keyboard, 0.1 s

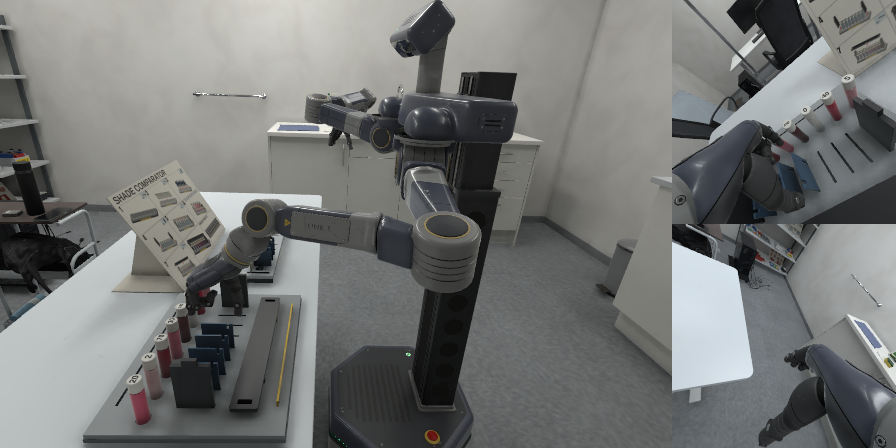R 31 284 1626, 0 100 0, -78 0 63, 96, tips 15 -12 123, 21 106 124, 4 106 125, -13 107 122, -28 104 102. L -226 437 586, 0 100 0, 100 0 3, 52, tips 15 -1 124, 15 -93 125, 6 -44 74, -10 -40 66, -21 -39 60. Base. Camera 550, 1 38 92, 100 -4 0

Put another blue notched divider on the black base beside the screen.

L> f10
